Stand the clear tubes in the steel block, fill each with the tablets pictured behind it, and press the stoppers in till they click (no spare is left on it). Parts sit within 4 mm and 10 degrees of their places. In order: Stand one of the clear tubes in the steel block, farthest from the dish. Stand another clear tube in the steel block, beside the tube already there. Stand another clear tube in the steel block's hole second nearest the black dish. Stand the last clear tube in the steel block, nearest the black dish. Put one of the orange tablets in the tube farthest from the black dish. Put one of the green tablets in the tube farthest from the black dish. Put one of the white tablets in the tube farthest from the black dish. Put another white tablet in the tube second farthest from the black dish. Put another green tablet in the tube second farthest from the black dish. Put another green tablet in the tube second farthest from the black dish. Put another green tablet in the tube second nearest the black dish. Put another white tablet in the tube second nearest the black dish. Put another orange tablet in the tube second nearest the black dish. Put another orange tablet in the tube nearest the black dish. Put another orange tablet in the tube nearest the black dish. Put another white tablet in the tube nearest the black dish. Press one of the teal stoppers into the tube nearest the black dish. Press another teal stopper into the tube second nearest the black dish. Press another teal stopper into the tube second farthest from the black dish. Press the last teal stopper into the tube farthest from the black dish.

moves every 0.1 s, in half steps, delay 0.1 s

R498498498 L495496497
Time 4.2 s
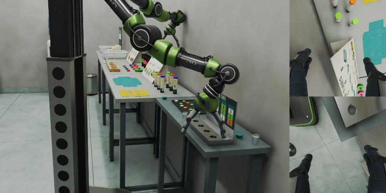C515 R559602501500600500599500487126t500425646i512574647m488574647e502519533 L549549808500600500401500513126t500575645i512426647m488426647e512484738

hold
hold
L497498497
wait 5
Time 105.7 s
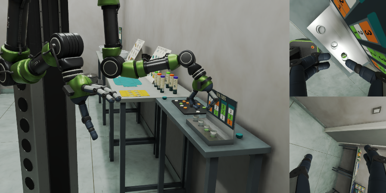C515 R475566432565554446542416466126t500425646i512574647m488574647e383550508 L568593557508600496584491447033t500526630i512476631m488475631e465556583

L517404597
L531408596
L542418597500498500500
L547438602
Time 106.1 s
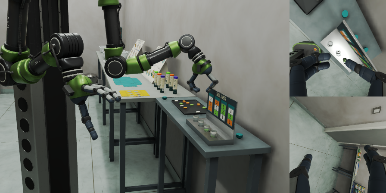C515 R475567432565554446542416466126t500425646i512574647m488574647e383551508 L572578574509600496584490447033t500526630i512476631m488475631e472555583

L551464612
L548496618500498502500
L545528621
L538554619500498502500
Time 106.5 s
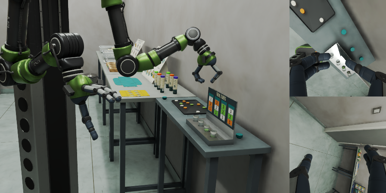C515 R475566432565554446542416466126t500425646i512574647m488574647e383551508 L581575593508600495585491448033t500526630i512476631m488475631e483553587

L531572614500500502500
L523580607502500502500
L517584605502500502500
L512586604
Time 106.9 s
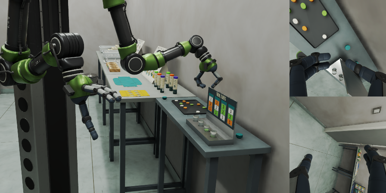C515 R475566432565554446542416466126t500425646i512574647m488574647e383551508 L586588612506600496585492448033t500526630i512476631m488475631e488552593

L508586605
L509584607502500500500
L511580606
L513572599
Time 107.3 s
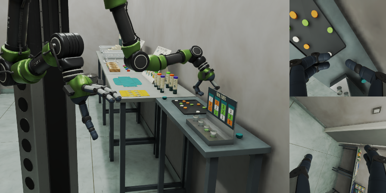C515 R475566432565554446542416466126t500425646i512574647m488574647e383551508 L588603630506600496585493448033t500526630i512476631m488475631e494549600

L510564586
L508552564
L502542538
L500528518
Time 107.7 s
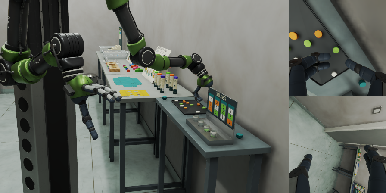C515 R475566432565554446542416466126t500425646i512574647m488574647e383551508 L590613642506600496585493448033t500526630i512476631m488475631e500545607

L497516505
hold
hold
hold
hold
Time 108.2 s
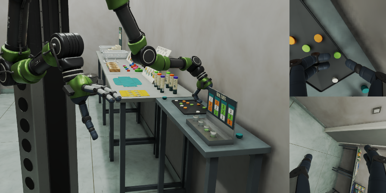C515 R475566432565554446542416466126t500425646i512574647m488574647e383551508 L590616643506600496585493448033t500526630i512476631m488475631e500544608

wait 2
L498516498t500495500i500506500m500506500
L498534498
L498538500t500495500m500506500
L498528500t500495500i500506500m500506500
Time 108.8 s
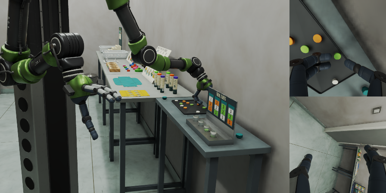C515 R475566432565554446542416466126t500425646i512574647m488574647e383551508 L590619643506600496585493448024t500521630i512481631m488480631e502544608

Lt500495500i500506500m500506500
L498504498t500495500i500506500m500506500
Lt500495500i500506499m500506499
Lt500495500i500506499m500506499
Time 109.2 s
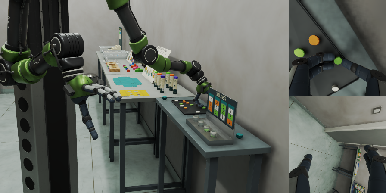C515 R475566432565554446542416466126t500425646i512574647m488574647e383551508 L590622643506600496585493448012t500516629i512487631m488486631e502543609

Lt500497500i500505500m500503500
Lt500499499i500501499m500501499
Lt500497498i500501498m500503498
hold
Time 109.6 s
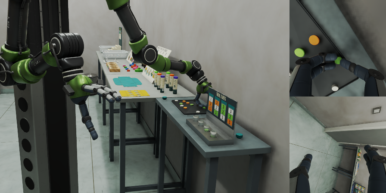C515 R475566432565554446542416466126t500425646i512574647m488574647e383551508 L590622643506600497585493448007t500513629i512490631m488488631e502543609

L498492498i500502499
L495484497
L489474488
L480470474500498498500
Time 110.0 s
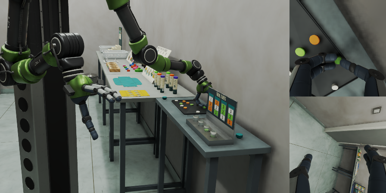C515 R475566432565554446542416466126t500425646i512574647m488574647e383551508 L590620643506600497585493448007t500513629i512490630m488488631e501544608

L464470448500494498500
L450474423497490497500
L438476401497488495500
L432476392498488492500
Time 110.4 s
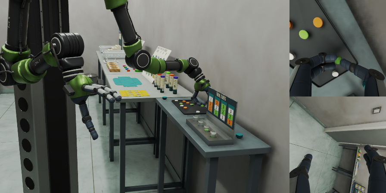C515 R475566432565554446542416466126t500425646i512574647m488574647e383551508 L583616632508600496587491452007t500513629i512490630m488488631e489551599

L427474389498488492500
L425470389498488492500m500504498
L425468389496486491500
L429470389495486489500
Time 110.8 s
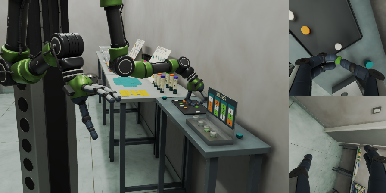C515 R475566432565554446542416466126t500425646i512574647m488574647e383551507 L571611613513599496590486458007t500513629i512490630m488489631e469555586

L438474385495490487500
L449480378497496486500
L464484373500500490500
L475488368500504492500
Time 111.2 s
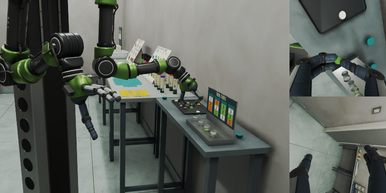C515 R475566432565554446542416466126t500425646i512574647m488574647e383551507 L562607592521598496590479462007t500513629i512490630m488489631e451555580

L490488367502508498500
L500488367500510502500i500501500m500503499
L512486368499512506500
L523488368500512510500m500503498
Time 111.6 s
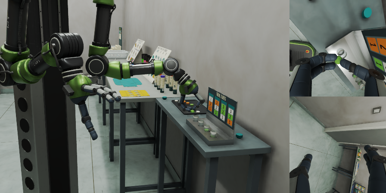C515 R475566432565554446542416466126t500425646i512574647m488574647e383551508 L561605570520598496588480458007t500513629i512490631m488488631e448555584

L529488371501514514500i500502499m500504498
L532490376501514516500
L532490391501512516500
L527494408501510514500
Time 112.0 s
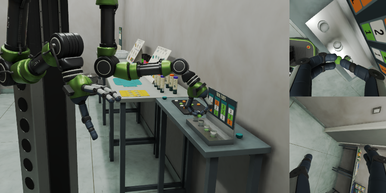C515 R475566432565554446542416466126t500425646i512574647m488574647e383551508 L567604549511599496586488451007t500513629i512490631m488489631e462556583

L520500434500508510500
L513504456499506506500i500501499m500503498
L506504478
L500502490500502502500
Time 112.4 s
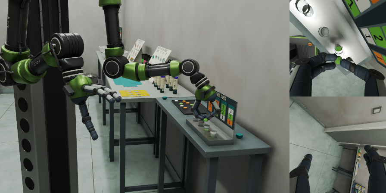C515 R475567432565554446542416466126t500425646i512574647m488574647e383550508 L570604539506600496585493448007t500513629i512490630m488489631e470555580

hold
hold
hold
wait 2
L505508513
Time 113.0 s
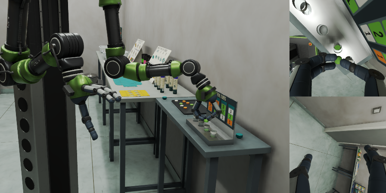C515 R475567432565554446542416466126t500425646i512574647m488574647e383551508 L570604539506600496585493447007t500513629i512490630m488489631e471555580

L509520523
L512526526
L508526519
L505520511
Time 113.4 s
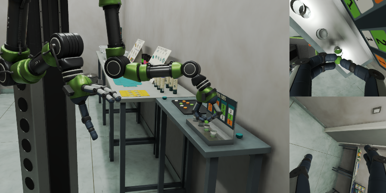C515 R475566432565554446542416466126t500425646i512574647m488574647e383551508 L571608542506600496585493447007t500513629i512490630m488489631e471555580

L499518506
L498510502
hold
hold
